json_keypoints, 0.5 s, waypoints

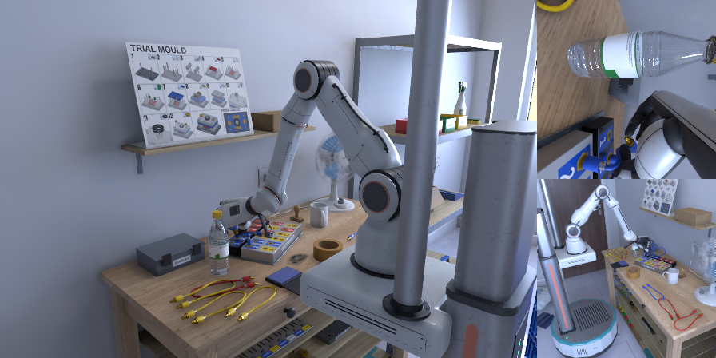R 717 -85 75, 55 -49 -68, 66 75 0, 6, tips 24 47 155, 25 86 157, 9 62 105, -14 57 94, -30 56 85. Base. Camera -327 843 641, 66 -71 -25, -74 -68 0
{"arm": {"points": [651.1, -26.8, 156.4, 708.8, -94.9, 75.2, 726.0, -75.2, 75.1], "thumb": [23.8, 46.7, 154.8], "index": [25.0, 86.4, 156.9], "middle": [8.7, 61.9, 105.2], "ring": [-14.0, 57.3, 93.7], "little": [-30.0, 55.7, 84.9]}, "base": [0.0, 0.0, 0.000]}

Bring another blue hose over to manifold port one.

{"arm": {"points": [651.3, -26.9, 155.9, 711.2, -92.6, 74.7, 724.3, -77.6, 74.7], "thumb": [24.0, 52.4, 154.8], "index": [25.9, 77.1, 157.0], "middle": [8.8, 62.4, 105.3], "ring": [-14.1, 57.3, 93.9], "little": [-29.7, 55.8, 84.3]}, "base": [0.0, -0.2, 0.000]}
